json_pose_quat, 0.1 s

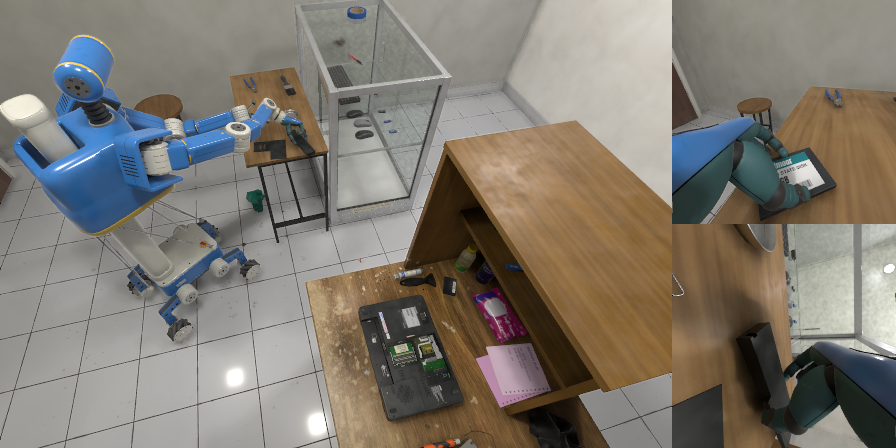R 744 -219 20, -17 -59 -79, 96 -28 0, 29, tips 15 16 124, 17 76 125, 6 45 63. L 695 123 16, 61 9 -79, 14 -99 -1, 33, tips 19 -14 125, 17 -78 125, 6 -45 63. Base. Camera -153 -1219 1109, 45 38 -80, 65 -76 1
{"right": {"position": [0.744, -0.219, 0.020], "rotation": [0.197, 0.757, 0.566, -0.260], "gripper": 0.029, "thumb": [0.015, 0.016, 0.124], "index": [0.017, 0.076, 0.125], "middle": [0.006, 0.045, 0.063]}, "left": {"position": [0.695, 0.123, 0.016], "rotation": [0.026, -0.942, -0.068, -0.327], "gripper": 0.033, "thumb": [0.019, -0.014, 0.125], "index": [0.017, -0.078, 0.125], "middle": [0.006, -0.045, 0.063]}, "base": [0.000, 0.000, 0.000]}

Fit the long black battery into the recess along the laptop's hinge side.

{"right": {"position": [0.745, -0.220, 0.024], "rotation": [0.195, 0.757, 0.566, -0.261], "gripper": 0.014, "thumb": [0.018, 0.053, 0.113], "index": [0.020, 0.040, 0.113]}, "left": {"position": [0.696, 0.123, 0.018], "rotation": [0.026, -0.943, -0.067, -0.324], "gripper": 0.018, "thumb": [0.018, -0.047, 0.116], "index": [0.019, -0.045, 0.115]}}
